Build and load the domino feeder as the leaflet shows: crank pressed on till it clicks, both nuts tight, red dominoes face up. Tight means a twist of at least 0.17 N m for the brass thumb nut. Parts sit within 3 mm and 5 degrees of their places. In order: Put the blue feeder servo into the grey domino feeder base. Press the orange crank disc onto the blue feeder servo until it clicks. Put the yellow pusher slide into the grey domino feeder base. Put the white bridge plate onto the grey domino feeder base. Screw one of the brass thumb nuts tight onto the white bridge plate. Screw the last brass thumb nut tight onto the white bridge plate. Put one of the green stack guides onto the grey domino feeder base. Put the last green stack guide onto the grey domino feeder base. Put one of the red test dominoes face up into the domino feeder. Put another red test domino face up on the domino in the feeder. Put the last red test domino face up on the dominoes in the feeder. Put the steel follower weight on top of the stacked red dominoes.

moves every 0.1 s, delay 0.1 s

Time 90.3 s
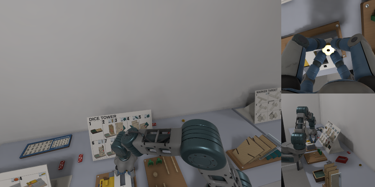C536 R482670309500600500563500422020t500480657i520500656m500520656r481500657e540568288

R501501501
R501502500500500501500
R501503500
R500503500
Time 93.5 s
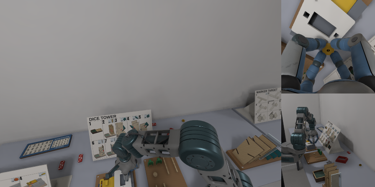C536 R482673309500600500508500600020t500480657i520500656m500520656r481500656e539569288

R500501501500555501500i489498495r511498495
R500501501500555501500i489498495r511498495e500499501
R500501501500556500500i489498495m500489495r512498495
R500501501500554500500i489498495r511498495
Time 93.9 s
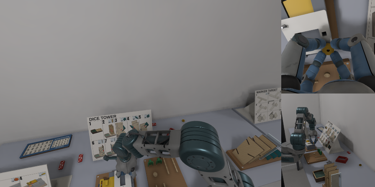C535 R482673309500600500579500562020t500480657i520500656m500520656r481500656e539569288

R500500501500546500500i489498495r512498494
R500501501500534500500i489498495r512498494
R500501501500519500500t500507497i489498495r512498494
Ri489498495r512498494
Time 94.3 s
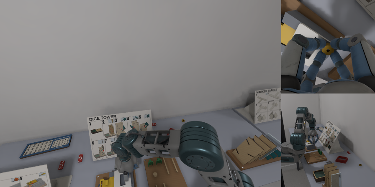C536 R482674309500600500600500499020t500480657i520500656m500520656r480500656e539570288

Ri489498495r512498494
Ri489498495r512498494
R500500500500500500500i489498495r512498494
Ri489498495r512498495
Ri489498495r512498495
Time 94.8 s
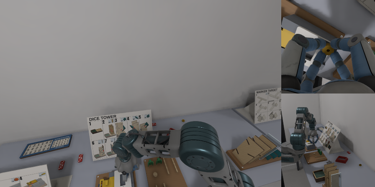C536 R482673309500600500600500493020t500480657i520500656m500520656r480500656e540570288

Ri489497495r512497495
Rt500506497i491498496m500491496r510498495
Rt500502499i496499498m500496498r504499498
R500501501500499500500t500499500i501500500m500501500r499500500
Rt500497500i503500500m500503500r497500500
R501500501500498500500t500495500i505500500m500505500r496500500
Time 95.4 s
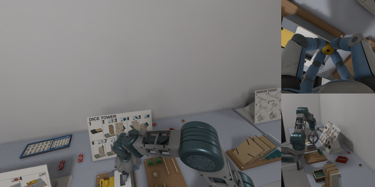C536 R482674309500600500600500494023t500479657i521500656m500521657r479500657e540570288

R501499500500492500500r496500500
R500499500500484500500i502500500m500502500
R499499500500472500500t500498500i502500500m500501500r497500500
R500499500500460500500t500498500m500502500
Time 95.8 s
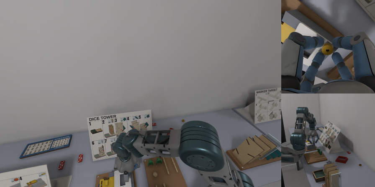C536 R482673309500600500599500511031t500475657i525500656m500525656r475500657e540569288

R501499500500451500500i502500501m500502501
R500500499500446500500m500502501
R500501500500443500500
R499500500500442500500r499500500
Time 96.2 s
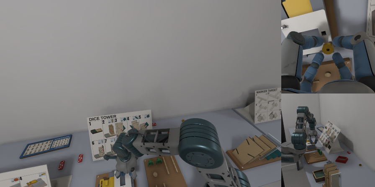C536 R483673309500600500566500576035t500473657i527500657m500527657r473500657e539568289

R500499500500442500500e500499500
R500500500500442500500
R501500500500442500500
R500500500500442500500
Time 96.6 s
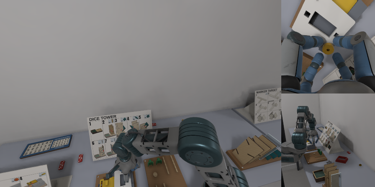C536 R482673309500600500485500599035t500473657i527500657m500527657r472500657e538567290

R500500500500442500500
R500500500500443500500
R500499500500443500500
R500500500501442500500e500500499
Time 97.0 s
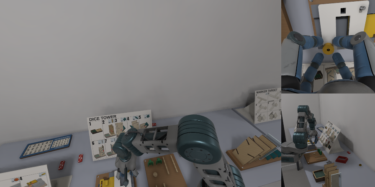C536 R483673309500600499415500553035t500473657i527500657m500527657r472500657e538566291

R500500500501442500500
R500500500500442500500
R500500500500442500500
R500500500500442500500
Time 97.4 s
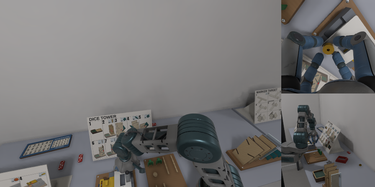C536 R482673309500600500405500469035t500473657i527500657m500527657r472500657e538565291

R500499500501442500500
R500500500501443500500
R500500500500443500500e500501500
R500499500500442500500
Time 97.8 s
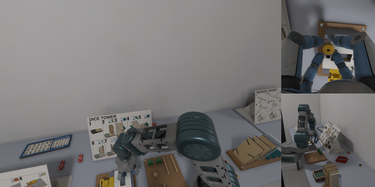C536 R482673309499600500461500408035t500473657i527500657m500527657r472500657e537564291

R500500500501442500500
R500501500501443500500
R500501500500451500500
R501501500500462500500
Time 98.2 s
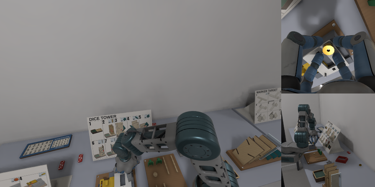C536 R482673309500600500543500410035t500473657i527500657m500527657r472500657e537564292

R500501500500478500500
R500500499500492500500
hold
R501500500500500500500
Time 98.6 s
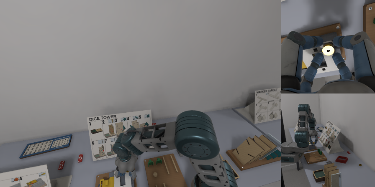C536 R482673309500600500566500425035t500473657i527500657m500527657r472500657e536563292

hold
Rt500502500i497500500m500497500r503500500
Rt500511500i489500500m500489500r511500500
Rt500504500i497500499m500497499r503500500
R500500500500501500500t500503499i494500498m500494498r506500498
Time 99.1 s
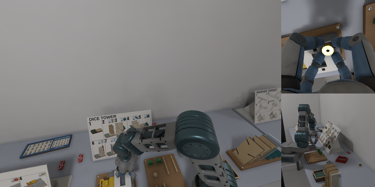C536 R483673309500600500566500425024t500479657i522500658m500522658r478500657e537563292

R500500500500503500500t500504497i491500495m500490495r509500495
R500500500500511500500t500504498i492500497m500492497r507500497
R500499500500521500500m500492497r508500497
R500499500500535500500t500504499i493500497m500492497
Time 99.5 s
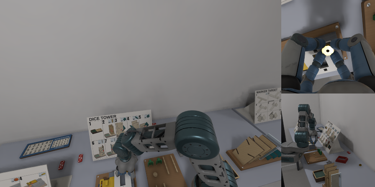C536 R483674309500600500557500418021t500480656i519500656m500520656r479500656e536563292

R500499500500548500500t500505498i491500496m500491496r509500496e502503498
R500499500500555500500i490500495m500489495r511500495
R500499500500557500500t500506497i489500494m500488494r512500494
R499500501500557500500i489500495
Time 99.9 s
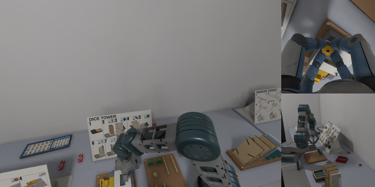C536 R482674309500600500489500401021t500480656i519500656m500520657r479500656e537564292

R500499501500556500500
R500499501500556500500r511500495
R500499501500557500500e502504498
R500499501500557500500
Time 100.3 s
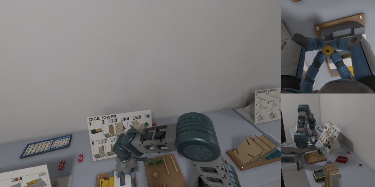C536 R483674309500600500419500441020t500480656i519500656m500520656r480500656e537564291

R500499501500557500500
R500500501500557500500
R500499501500556500500
R501499501500556500500
